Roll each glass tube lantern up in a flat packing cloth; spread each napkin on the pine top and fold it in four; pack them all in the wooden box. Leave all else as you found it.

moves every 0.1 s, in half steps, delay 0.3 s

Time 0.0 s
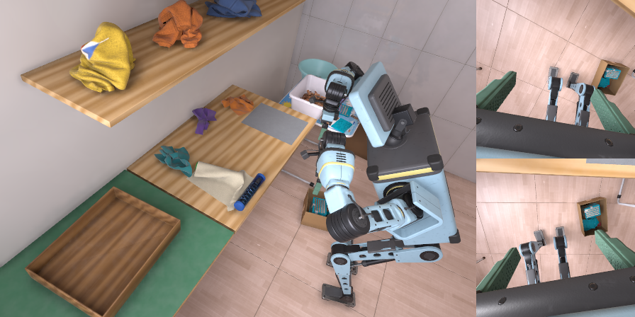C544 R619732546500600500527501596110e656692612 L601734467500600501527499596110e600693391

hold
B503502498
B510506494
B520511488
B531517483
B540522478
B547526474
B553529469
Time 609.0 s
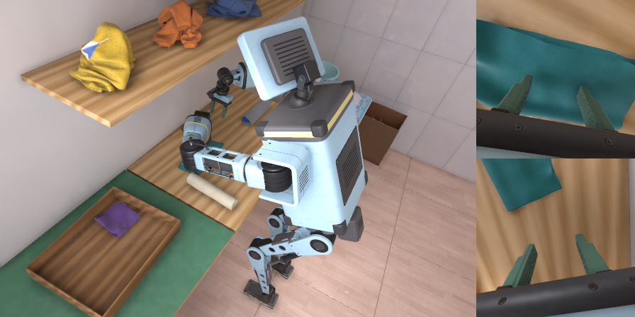C544 R497758597488599491415494552057e579702615 L481783547500600500539500592067e479713471

L500506500498500499497
L500506500498500499496
hold
L499506497499500502503
hold
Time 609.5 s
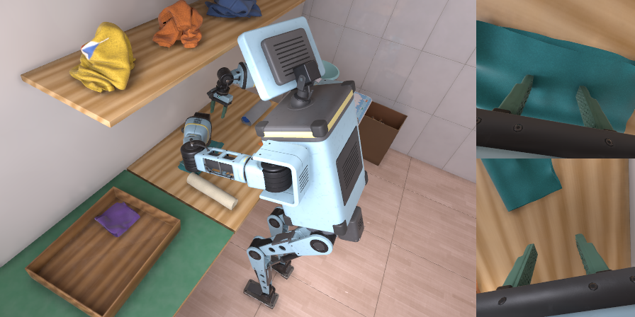C544 R497758596488599491415494552057e579702615 L481785548500600501539499592063e480715472

hold
hold
L501506498498500499490
L501506498498500499490
L499506497497500501496
L499506497497500501503
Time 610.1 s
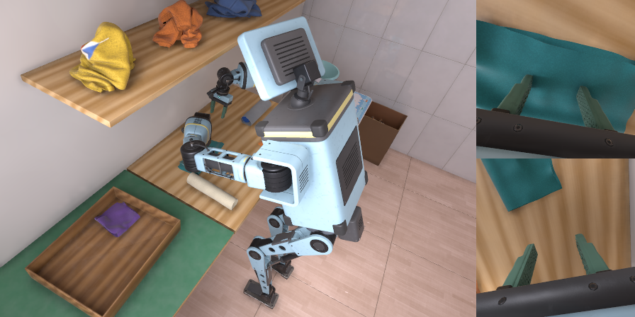C544 R497758596488599491415494552057e579702615 L481785548500600501539499592066e480715471

L499506497497500501492
L500506500500500500490
L500508500500500500496
L499506497
L499506497497500501492
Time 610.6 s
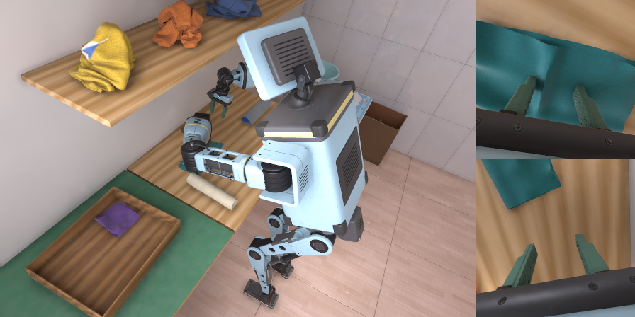C544 R497758596488599491415494552057e579702615 L481785548500600500539500592050e480715472

hold
hold
hold
L499506497498500499493
hold
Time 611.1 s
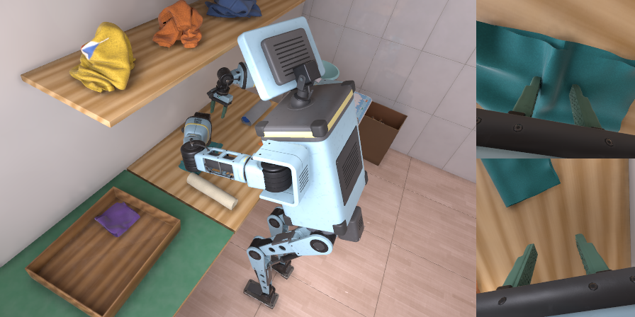C544 R497758597488599491415494552057e579702615 L481785548500600501539500592043e480715472

hold
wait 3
L499506497499500502493
hold
hold
hold
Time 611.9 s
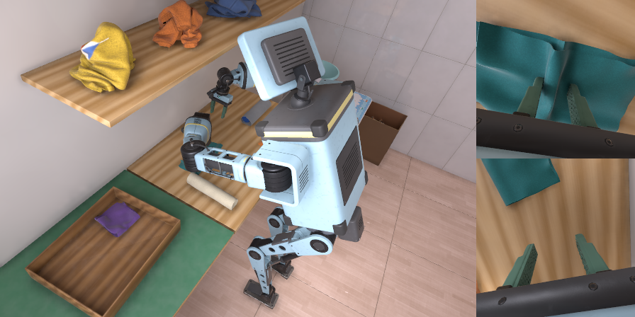C544 R497758597488599491415494552057e579702615 L481785548500600501539499592037e480715472

L499506497498500499492
hold
hold
hold
L501506498499500502493
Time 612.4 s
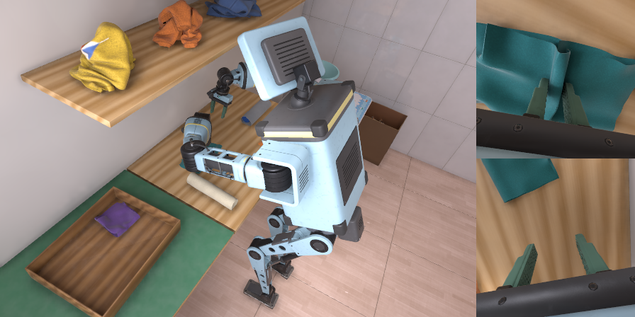C544 R497758597488599491415494552057e579702615 L481785548500600501539499592022e480715472

hold
hold
L499506497498500499500
L499506497498500499495
hold
hold
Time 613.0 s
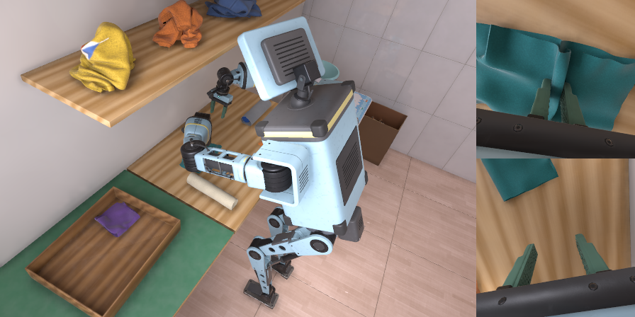C544 R497758597488599491415494552057e579702615 L481785548499600501539500592016e480715472

hold
L501506498498500499494
L501506498498500499494
hold
hold
hold
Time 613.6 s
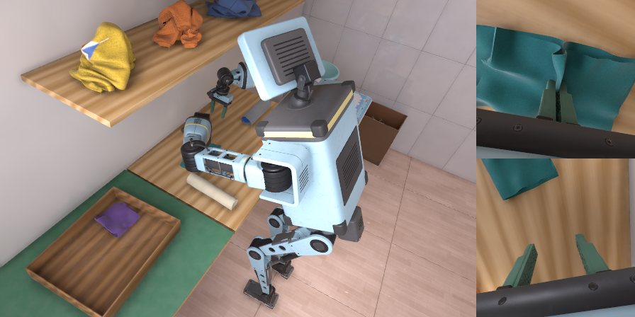C544 R497758596488599491415494552057e579702615 L481785548500600500539500592003e480715472

L501506498500500500500
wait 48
L503504499
L503500499
L500496500
L500488500e495486501
L500480500
L500474500
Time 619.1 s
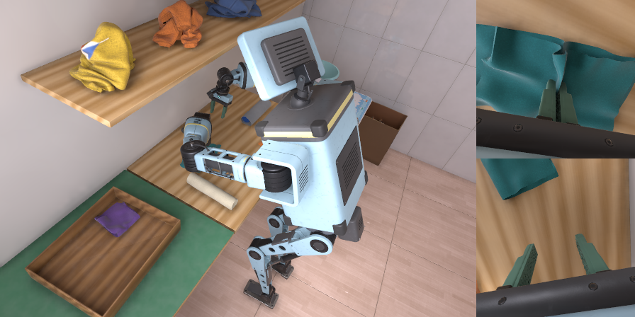C544 R497758597488599491415494552057e579702615 L481785547500600500539500592003e480715472

L500472500
L500470500
L500472500
L500474500
L500482500
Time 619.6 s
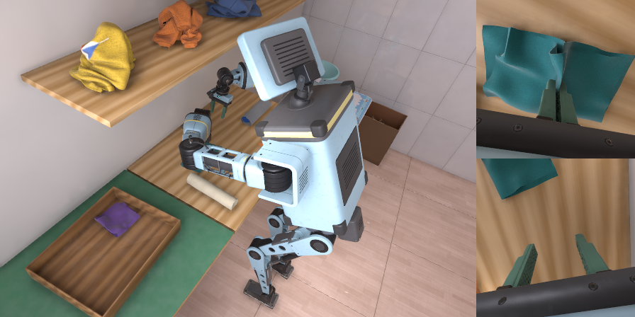C544 R497758597488599491415494552057e579703615 L481779547500600500539500592003e478711471

L500488500
hold
hold
hold
L499496502
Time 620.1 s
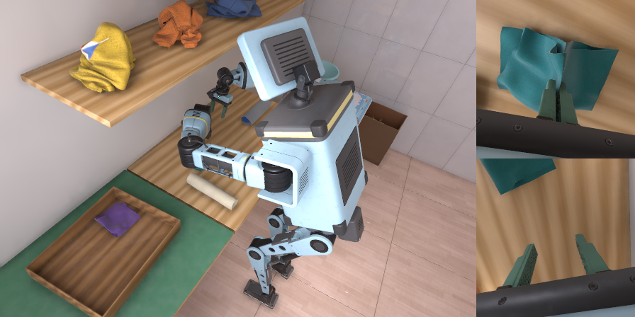C544 R497758597488599491415494552057e579703615 L481773547500600500539500592003e477708471

L499492502
L500484500
L501478498
L500472500
L500468500
L500466500
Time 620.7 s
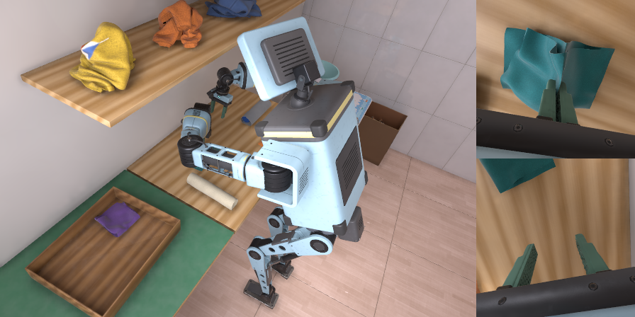C544 R497758597488599491415494552057e579703615 L481771547500600500539500592003e477708471

L500466500500498500500
L498466499502496501500
L498466499501496503500e494476494
L498468499501496503500
L499468497501494503500
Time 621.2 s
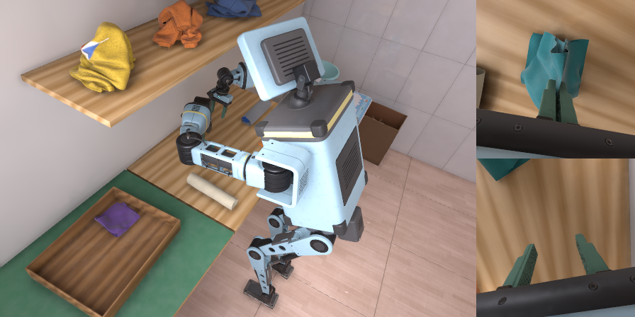C544 R497758597488599491415494552057e579703615 L481763547500600500539500592003e476704470

L499470497502494501500
L498474499502496501500
L498484499502496501500
L498488499
hold
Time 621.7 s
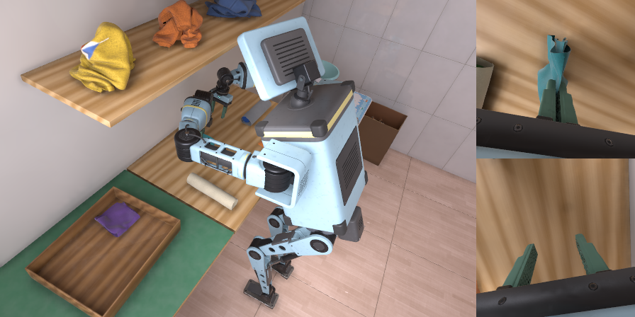C544 R497758597488599491415494552057e579703615 L481754547498600502534499594003e474699469

hold
L500500500
hold
hold
hold
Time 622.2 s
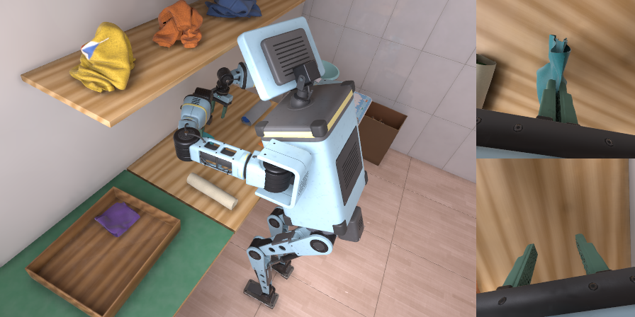C544 R497758597488599491415494552057e579703615 L480751547497600502533499595003e474697468

hold
hold
hold
hold
hold
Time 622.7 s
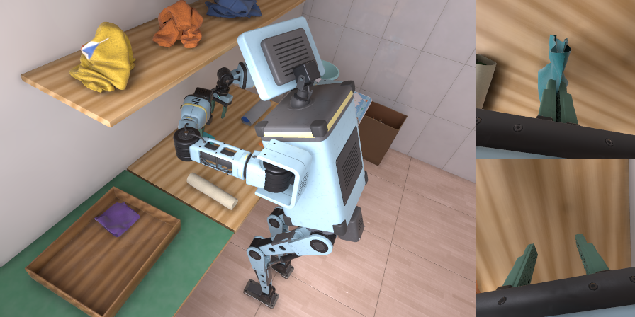C544 R497758597488599491415494552057e579703615 L480751547497600502533499595003e474697468

hold
hold
L498496496
L496492491
L496484484
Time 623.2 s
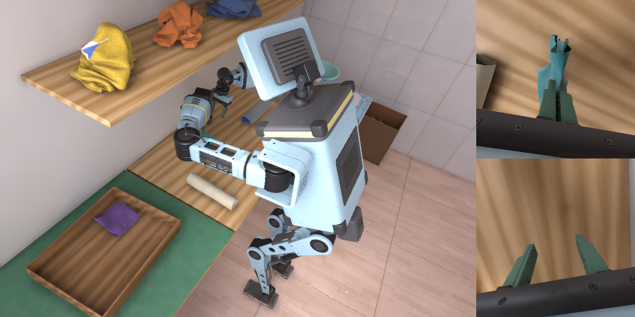C544 R497758597488599491415494552057e579703615 L480751547497600502533499595003e474697468

L496478476500502500500
L491472469
L488468462500502500500
L488468458498502499500e484478460
L486470454498504499500
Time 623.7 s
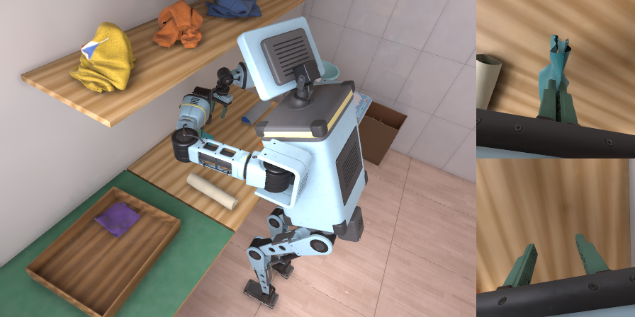C544 R497758597488599491415494552057e579703615 L480748543497600503533499594003e472696465

L484474449
L482478445500502500500
L479486438500504500500
L477492433
L475496429501502498500
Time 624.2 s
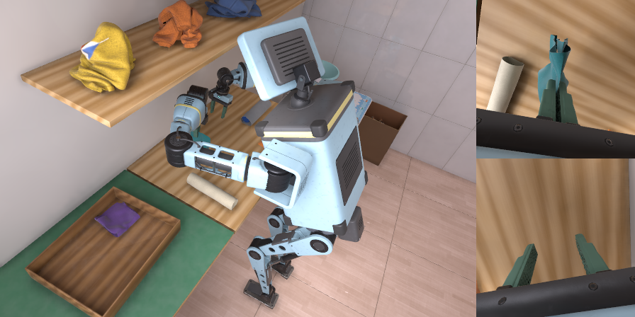C544 R497758597488599491415494552057e579703615 L475740530497600502536499593003e467691450

L475496429501502498500e495496427
L473498428501502498500e498494429
L475498429501504498500
L475498429
L475498429498502499500
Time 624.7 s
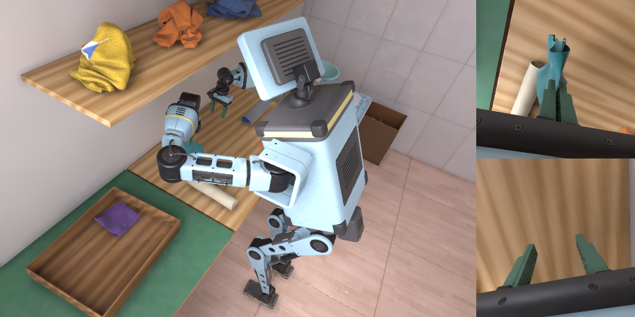C544 R497758597488599491415494552057e579702615 L469738513498600503538498593003e465691435

R500500500 L475498429498502499500
L475498429501504498500
L476498427
L475498429501502498500
L475496429501502498500e523492439
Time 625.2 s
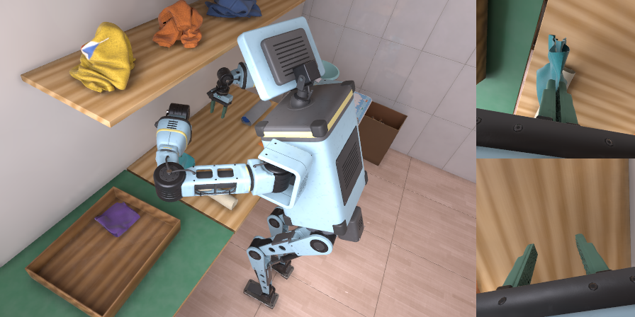C544 R497758597488599491415494552057e579702615 L462737494499600504540497592003e467691415

L475498429e525490438
L475498429500504500500
L476498432
L476500434501502498500
L479504438
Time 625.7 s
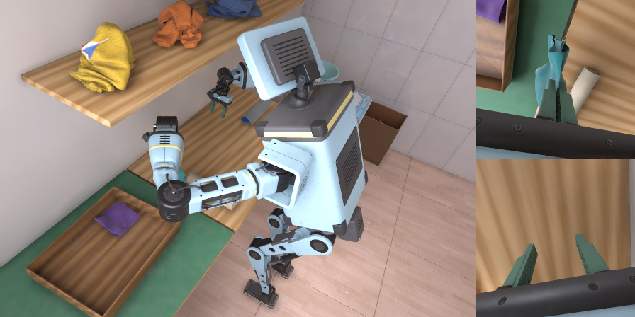C544 R497758597488599491415494552057e579703615 L455736475500600505542495591003e473691397

L483506443501502498500
L486508445
L488510451502500497500
L488512453
L487514455501500498500
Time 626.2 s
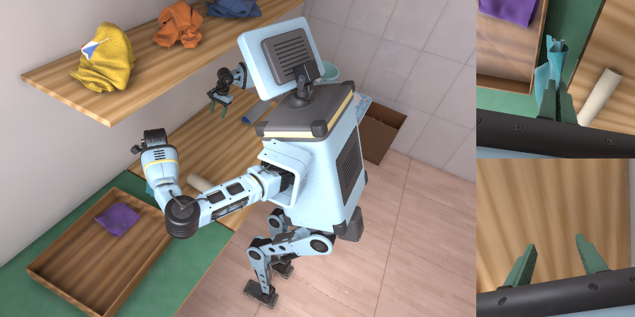C544 R497758597488599491415494552057e579703615 L449737457501600506545494589003e480691384

L487514455501500498500
L488514458502500497500
L490518462504500498500
L492524470
L493526477501500498500
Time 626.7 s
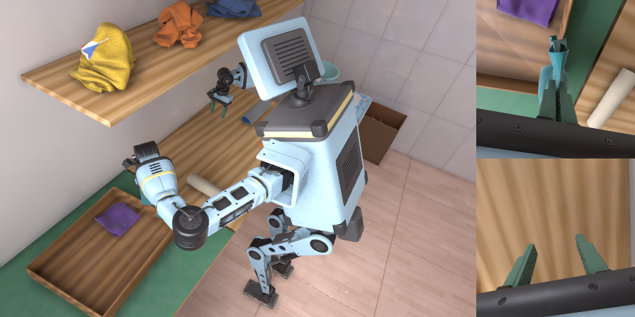C544 R497758597488599491415494552057e579703615 L446740445503600508545491589003e486691376

L494532483501500498500
L496536488503500499500
L496536491503500499500
L496534491504500498500
L496532488
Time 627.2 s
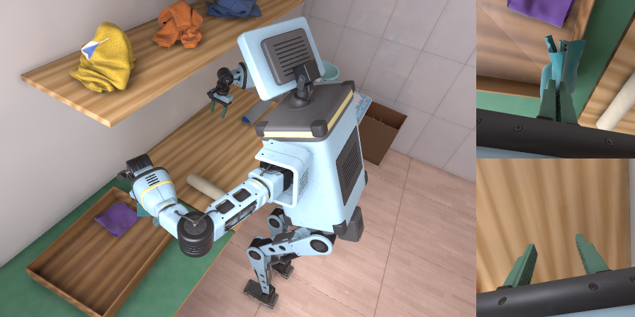C544 R497758597488599491415494552057e579703615 L443747437505599510545489589003e490691372

L495528485504500498500
L492524481505500499500
L491520480505500499500
L489518479505500499500
L489516479504500498500
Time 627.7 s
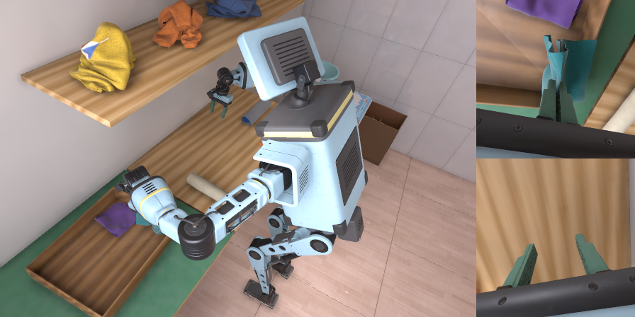C544 R497758597488599491415494552057e579703615 L442756434507599513544485588003e491693371

L490516478504500498500
L490518478505500499500
L492518479507500497500
L491520480507500497500
L490520482505500499500
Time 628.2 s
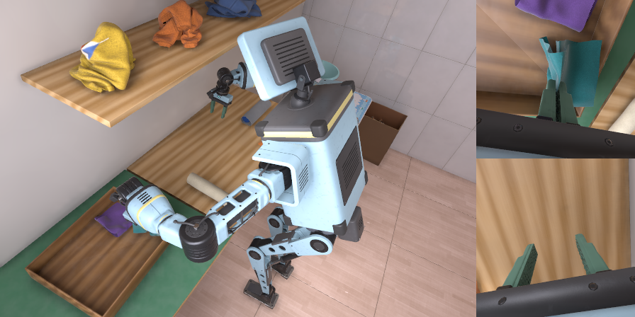C544 R497758597488599491415494552057e579703615 L439761428509598518544480588003e493693370

L491518483504500498500
L493516484504500498500
L494514487
L496510491503500499500
L499506495
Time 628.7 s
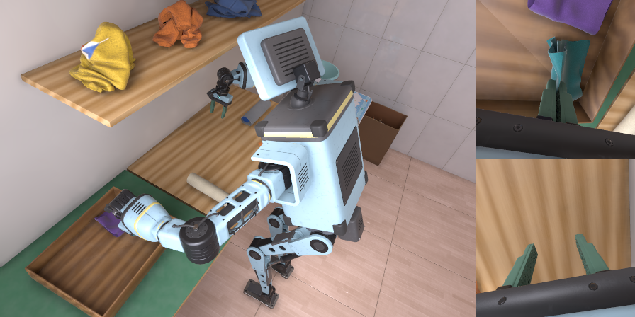C544 R497758597488599491415494552057e579703615 L436766423511597523543474586003e493694370

hold
hold
hold
L498502499501500498500
L498506496504500498500
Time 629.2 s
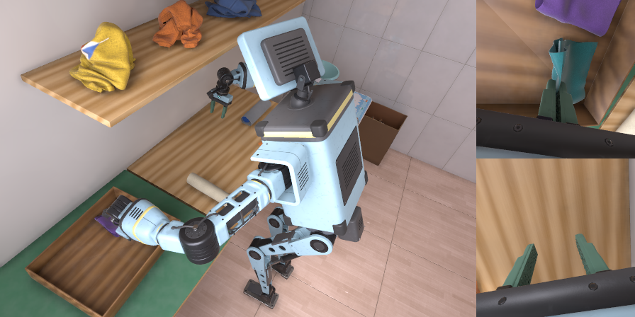C544 R497758597488599491415494552057e579703615 L435769421512596525543472586003e493694370

L495512492507500497500
L494516487507498497500
L494518487509500496500
L494518487510500495500
L494518487510500495500
L495518485510500495500
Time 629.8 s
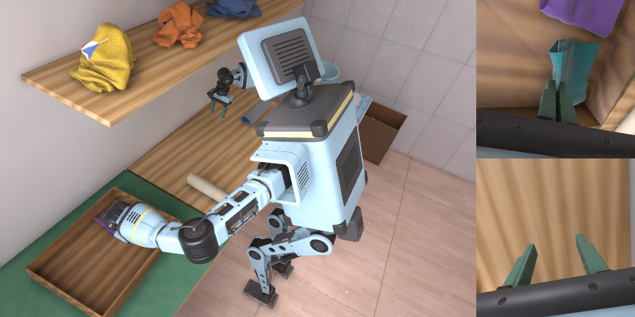C544 R497758597488599491415494552057e579703615 L434771419514595528542468585003e492695370

L495518485509500496500
L494516487509500496500e489504510
L495516490510500495500
L493514491512500496500
L495516490510500495500
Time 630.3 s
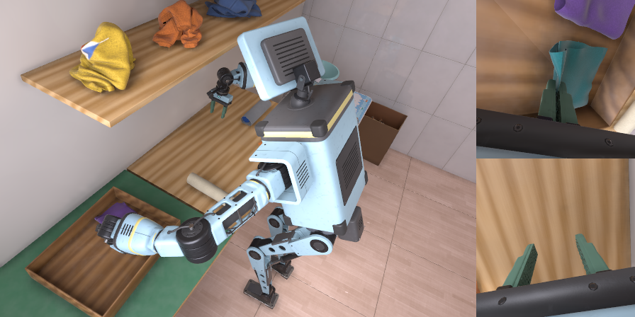C544 R497758597488599491415494552057e579703615 L433776416519591537541458581003e491698372

L495514490509500496500
L498510492507500497500
L499506495504500498500
hold
L500502500
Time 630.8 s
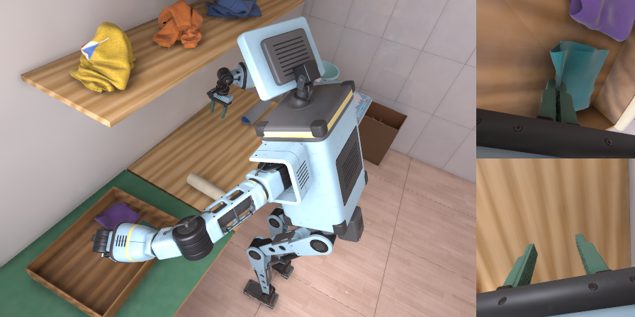C544 R497758597488599491415494552057e579703615 L431780413523586546539449577003e488701376

hold
hold
L500500500500500500504
hold
L499498497500500500507
L498498496
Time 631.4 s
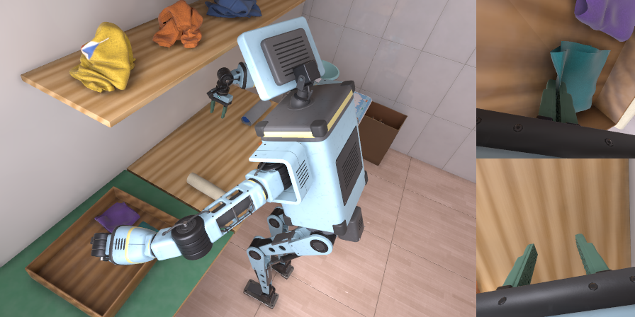C544 R497758597488599491415494552057e579703615 L431781412524585547538447576003e487702376

L497496493500500500506
L495496492
L494496487496500502503
L491496483493500503500
L491494480492500505500
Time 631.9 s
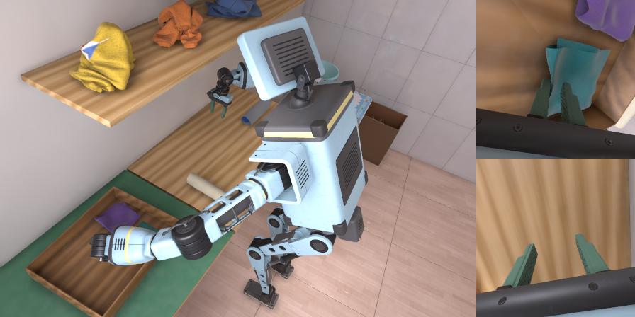C544 R497758597488599491415494552057e579703615 L430780411524585547538447576017e487702377

L489494479491500504500
L488494477490500505504
L488492474487500506500
L488486474487500506503
L488484477487500506500
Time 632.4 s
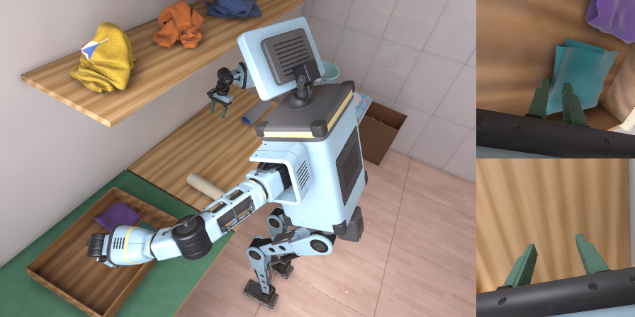C544 R497758597488599491415494552057e579703615 L428779406521589541540454579024e487701376

L488478481487500506503
L491468488490500505500
L493458491490500505505
L495452497491500504500
L496452500493500503504
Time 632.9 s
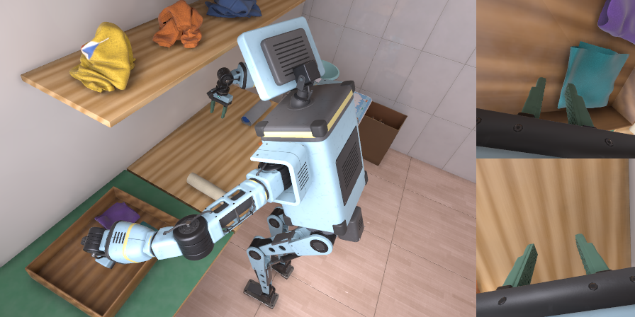C544 R497758597488599491415494552057e579703615 L425774400515594531542466584030e489698374

L496454500493500503500
L496460500493500503500
L497470501495500501500
L500484500497500501500
hold
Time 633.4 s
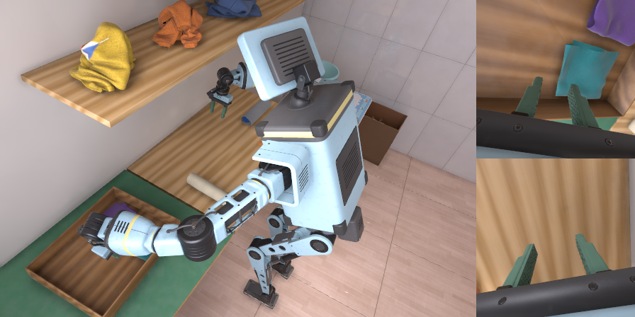C544 R497758597488599491415494552057e579703615 L423762399512596524543474586039e491694371

hold
hold
L507500509500500500503
L515498518497500501505
L524494531496502502500
L534492541496504502504
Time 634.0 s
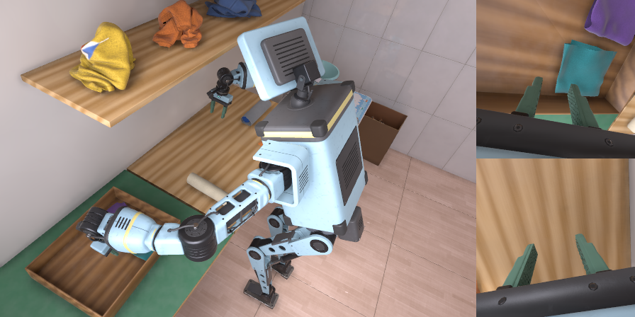C544 R497758597488599491415494552057e579703615 L423759399511597522543476587039e492693371

L544492555493504503500
L554490565492504505504
L558488570492504505500
L562488575492504502504
L561488577492504502500
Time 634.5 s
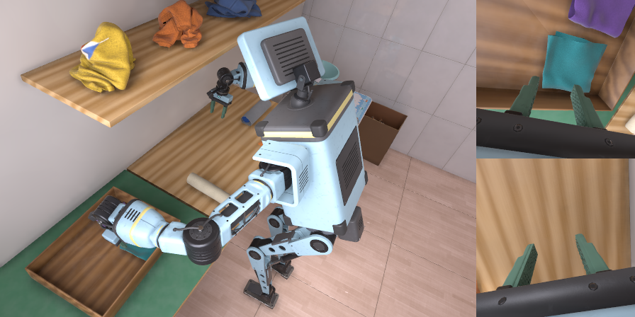C544 R497758597488599491415494552057e579703615 L431757409509598518546480587048e496691367

L560488578492504505504
L561490577492504505500
L562492575492504505504
L562496575492504505500e468502525
L563498578493504503503
